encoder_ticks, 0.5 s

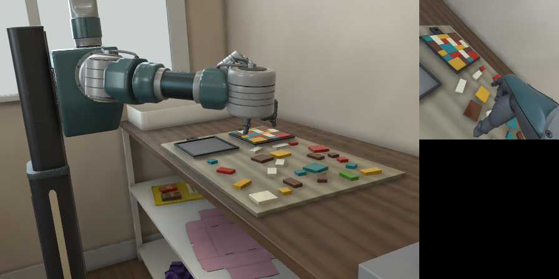R joints 81 48 -81 121 53 -77 64, 521 -75 117, 1 1 -100, 98 19 1, 72, tips 15 -12 123, 15 105 124, 6 44 75, -10 40 66, -21 39 60. Torso joints 642. Base. Camera -97 -1101 400, 38 89 -25, 91 -41 -7
2968,2597,1123,3422,2646,1176,2774,72,15,-12,123,15,105,124,6,44,75,-10,40,66,-21,39,60,642,0,0,2048

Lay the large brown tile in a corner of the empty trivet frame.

2944,2596,1112,3420,2615,1192,2781,48,15,3,125,15,84,116,6,44,75,-10,40,66,-21,39,60,642,0,0,2048
